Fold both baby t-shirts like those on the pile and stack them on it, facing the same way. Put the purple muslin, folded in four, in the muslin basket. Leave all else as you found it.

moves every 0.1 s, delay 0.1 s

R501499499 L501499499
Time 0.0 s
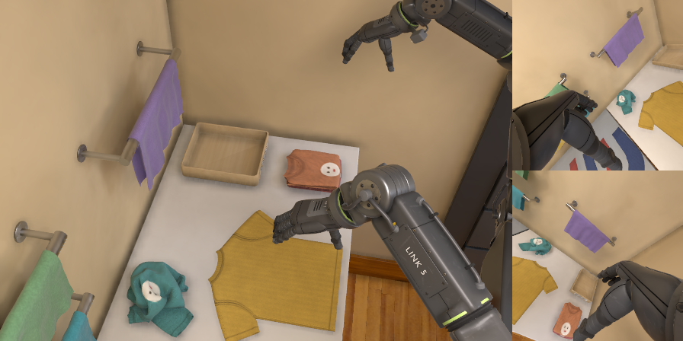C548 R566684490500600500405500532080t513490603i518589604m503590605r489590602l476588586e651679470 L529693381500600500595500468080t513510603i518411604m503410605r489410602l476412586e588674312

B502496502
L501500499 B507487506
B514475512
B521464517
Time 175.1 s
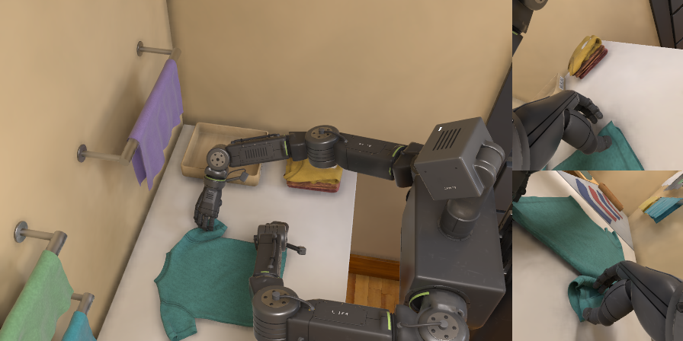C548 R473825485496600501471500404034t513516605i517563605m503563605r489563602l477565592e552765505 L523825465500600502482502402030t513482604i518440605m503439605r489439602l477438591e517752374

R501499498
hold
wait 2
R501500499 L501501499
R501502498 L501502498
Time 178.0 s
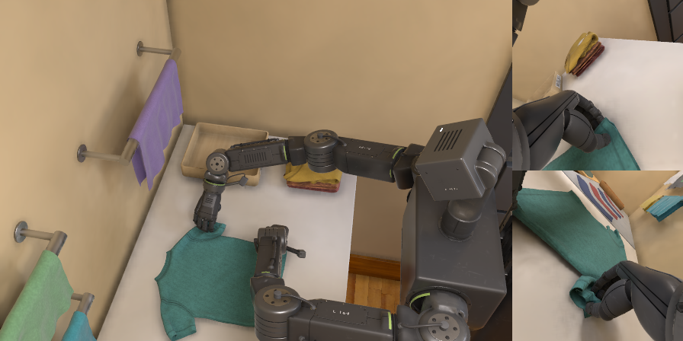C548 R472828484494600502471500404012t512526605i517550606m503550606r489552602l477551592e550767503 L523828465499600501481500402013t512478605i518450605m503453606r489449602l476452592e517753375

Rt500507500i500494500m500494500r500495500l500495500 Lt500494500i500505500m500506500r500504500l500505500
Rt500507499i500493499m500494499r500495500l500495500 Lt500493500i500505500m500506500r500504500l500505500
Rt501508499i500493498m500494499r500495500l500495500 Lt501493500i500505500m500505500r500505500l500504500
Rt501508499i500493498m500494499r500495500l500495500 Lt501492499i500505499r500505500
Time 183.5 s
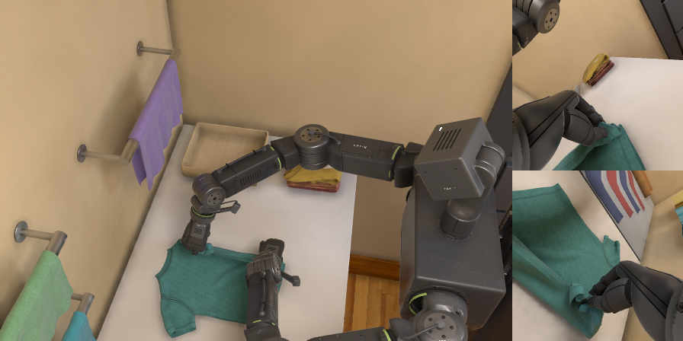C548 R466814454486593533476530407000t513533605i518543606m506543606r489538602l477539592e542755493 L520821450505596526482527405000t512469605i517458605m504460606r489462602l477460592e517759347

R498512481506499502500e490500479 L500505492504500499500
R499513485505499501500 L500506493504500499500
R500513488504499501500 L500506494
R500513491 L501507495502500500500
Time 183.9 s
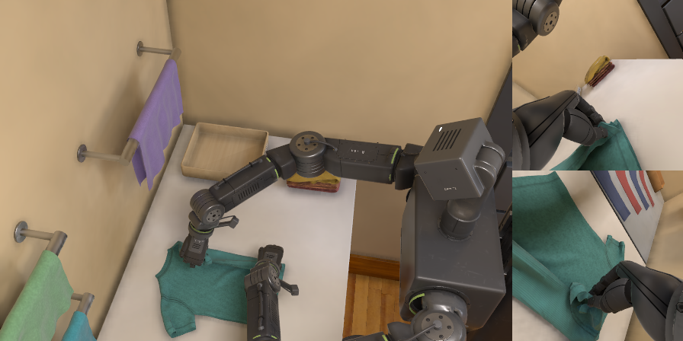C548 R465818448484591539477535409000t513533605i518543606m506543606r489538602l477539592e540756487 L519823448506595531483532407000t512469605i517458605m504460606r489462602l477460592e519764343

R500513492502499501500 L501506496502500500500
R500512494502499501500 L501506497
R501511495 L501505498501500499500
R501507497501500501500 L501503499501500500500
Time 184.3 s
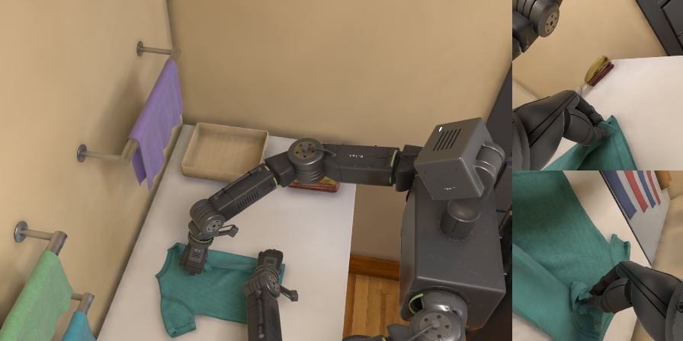C548 R465823446483590541477537410000t513533605i518543606m506543606r489538602l477539592e539758484 L519825446507594533483533407000t512469605i517458605m504460606r489462602l477460592e521767342

hold
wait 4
L501500500
R501500501 L501500501
R501500501501500500500
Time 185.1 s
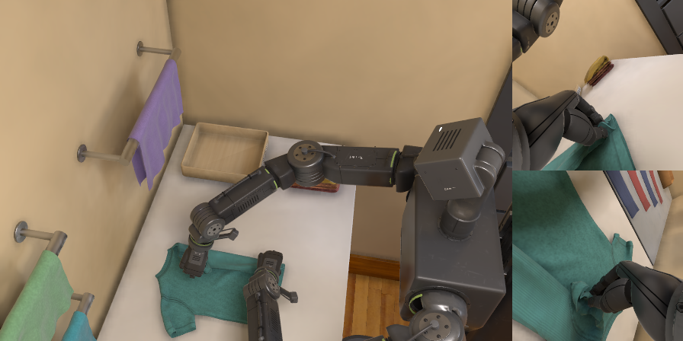C548 R465824446482589541477537410000t513533605i518543606m506543606r489538602l477539592e539758483 L519825446506594533483534408000t512469605i517458605m504460606r489462602l477460592e521768341

hold
R502499500
hold
hold
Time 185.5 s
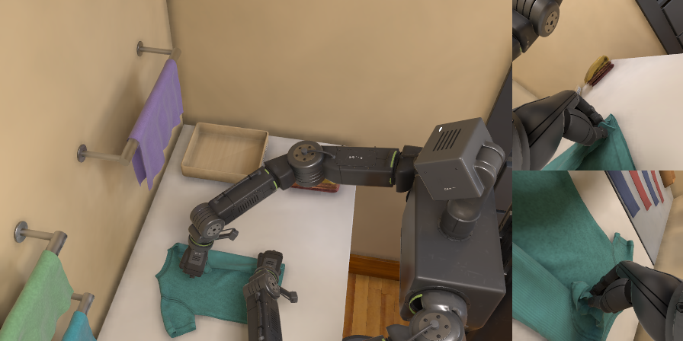C548 R465824446483589542477538410000t513533605i518543606m506543606r489538602l477539592e539758483 L519825447506594533483534408000t512469605i517458605m504460606r489462602l477460592e521768342

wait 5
R501499500498500500500t505534482i497481491m498489494r500501500l500501500 L501499500498500500500t504468484i499517492m501510494r500499500l500499500
R501499500495500500500t502519491i499492496m498498497r500507501l499506501 L501498500496500501500t502482492i500505497m500499498r500493501l497493501
R501498500494501500500t500496498i499509500m497511499r498518501l499518501 L501498500495500501500t501504499i501489501m500483501r499483502l498483501e494486508
R501498499494501500500t499485499i499516500m498514499r499518500l499520500 L501498500495500501500t500515501i500482500m500481501r500479500l500478500
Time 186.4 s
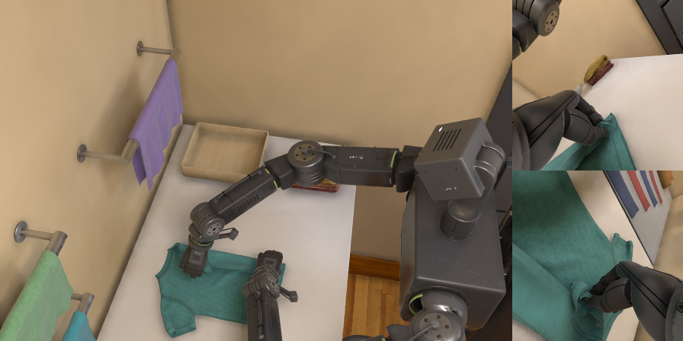C548 R465824446483590539477535409000t513533605i519544606m506545606r489542603l476543593e539759484 L519825446506595531482531407000t513467604i518456606m503459605r489458603l475456592e520766343

R501499498494501500500t500483500i499516500m498512499r501512500l501513499 L502498499495500501500t500519501i500483499m501485499l502484499
R501499497493500500500i499511499m499510500r501508499l501507499 L501499498494500501500t500513501m500490499r501491499l502493499
R500499496492500500500t500496500i500504499m499505500l501504499 L501499497492500502500t500504500i500496500m500495500l501498499
R500500496490501500500 L501499496490500502500m500498500
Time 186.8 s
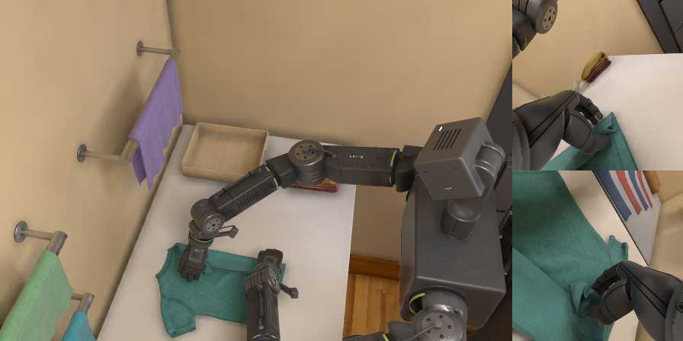C548 R464824445483593532476528407030t513518604i517561605m503560605r489559602l476561592e540760485 L519825446505597524482525405032t513483605i518438605m503439605r489439602l476437592e518760345

R499501494489501501500 L501499494489500502500i500501500
R499502492488501501500 L500500492489500503500i500501500e495479510
R498501491488500501500 L499500491489500503500e496481510
R498500489488500500500 L499500490489500503500e497483508
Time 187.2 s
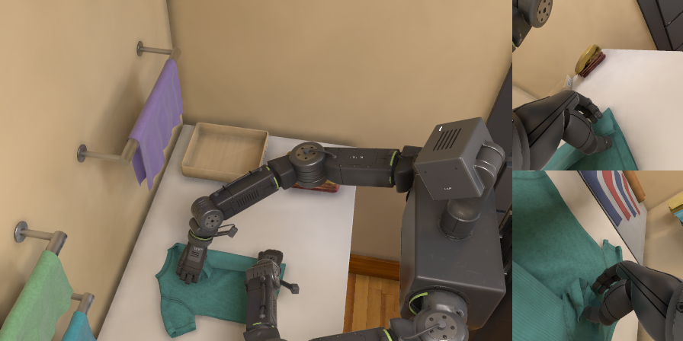C548 R464825442483597519475515404030t513518604i518561605m503561605r489561602l477563591e541764486 L519825443503599512482512402032t513483605i518438605m504439605r490438602l477437591e516753349

R498500488491500500500 L499499489492500502500e498487504
R498499486494500500500 L499499489495500501500e499492499
R497498485496500501500 L499498488497500500500e500495495
R497497485496500501500 L499497487498500500500e501498491
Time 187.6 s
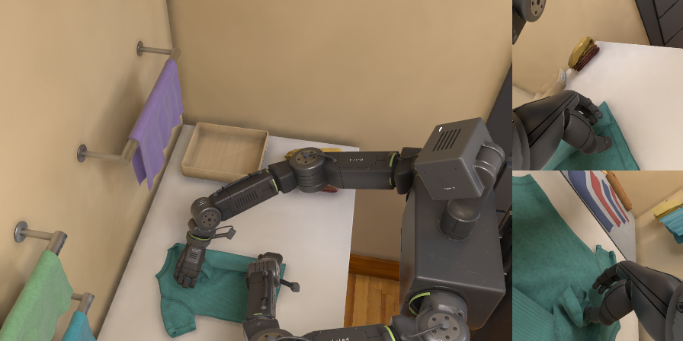C548 R462825438484598509475505403030t513518604i518561605m503561605r489561602l477563591e541766483 L518826439500600503482503402032t513483605i518438605m504439605r490438602l477437591e516749349

R498497488496500500500 L499497486498500500500
R500496490496500500500 L498497486
R501495495497500499500 L497495485499499500500
R503493498498500498500 L495494483
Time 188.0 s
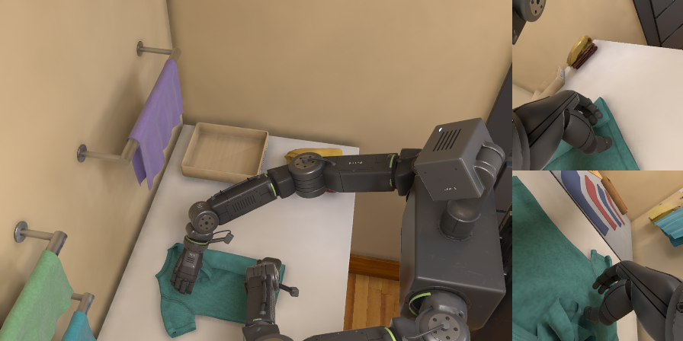C548 R461824433484599505475500403030t513518604i518561605m503561605r489561602l477563591e540766480 L517825434501600501482501402032t513483605i518438605m504439605r490438602l477437591e516748345

R506489501499499497500 L494491481499498501500
R508486503499499497500 L492489479
R510483505499499497500 L492486477500498500500
R512480507499499496500 L490484476500498500500
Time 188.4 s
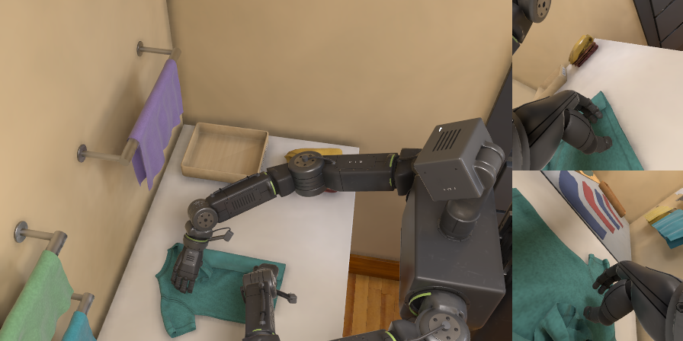C548 R463820434487599503476500403030t513518604i518561605m503561605r489561602l477563591e540765483 L514821428500600500484500401032t513483605i518438605m504439605r490438602l477437591e518746337

R513476508499499496500 L489482474
R515474510499499496500e503486519 L488479473499498500500e509491474
R517471513499499496500 L487477471e510490473
R519469515499499496500 L486475469500498500500
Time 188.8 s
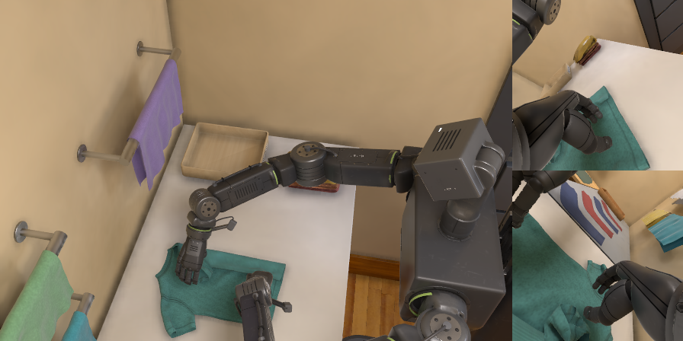C548 R467812436491600502477500403030t513518604i518561605m503561605r489561602l477563591e542760490 L510815418500600500486500401032t513483605i518438605m504439605r490438602l477437591e521743327

R521467519499499496500 L484474468500498500500
R522468519499499496500 L484474469500498500500
R516477515 L489481478
R509488508 L495490489
